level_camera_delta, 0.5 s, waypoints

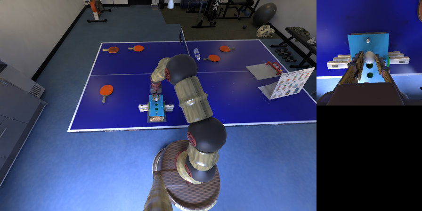R -18 848 555, 0 100 0, 100 0 4, 36. Base. Head -3 60. Camera 1038, 0 87 49, 100 0 0

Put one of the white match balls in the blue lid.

R499513500500500500499 B500500500
